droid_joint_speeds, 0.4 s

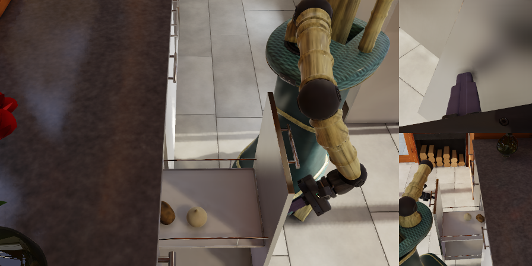R joints -32 85 31 103 69 -89 131, 453 261 211, 73 -43 -53, -7 -82 57, 0. Torso joints 668. Camera 1060 467 1218, -48 -46 -75, -69 72 1

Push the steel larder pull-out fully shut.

[0.32, -0.09, -0.20, 0.06, -0.28, 0.23, -0.08, 0.98, 0.000]
